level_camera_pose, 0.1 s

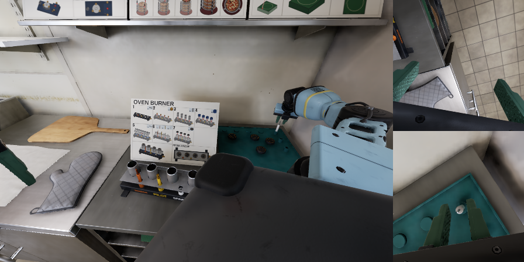R 487 438 700, 18 90 40, 91 0 -42, 24. L -316 200 95, 0 100 0, -57 0 -82, 110. Base. Head -55 36. Camera 539, 0 59 81, 100 0 0
R622610425518590540591500458024 L421550274500600500443500418110 B500500500 E500500

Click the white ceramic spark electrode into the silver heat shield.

R622611425 E501500
